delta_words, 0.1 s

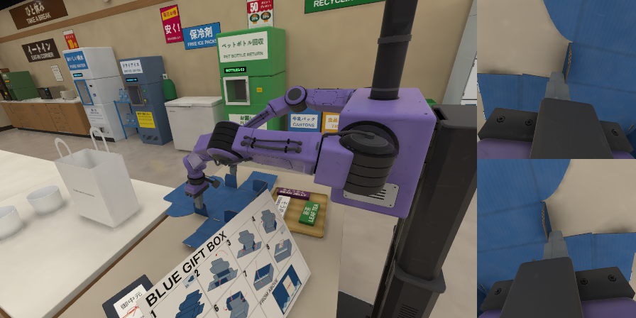R -77 565 1010, -10 99 7, 51 0 86, 0. L -219 565 769, -9 99 5, 51 0 86, 0. Base. Camera 637, -4 43 90, 100 9 0

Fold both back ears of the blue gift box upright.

R left 18 down 7 near 30 tipaway 0 L right 18 down 7 away 30 tipaway 0 B500500500
